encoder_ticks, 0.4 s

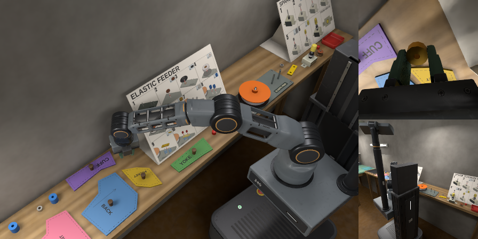R joints 37 57 50 -10 70 72, 539 -402 850, -5 -16 -99, -96 28 1, 30. Torso joints 398. Base. Camera 826 333 1906, -39 -53 -75, -81 58 0
2472,2697,2621,1936,2840,2870,30,398,0,0,2048

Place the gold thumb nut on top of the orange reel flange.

2435,2487,2880,1937,2781,2806,0,398,0,0,2048
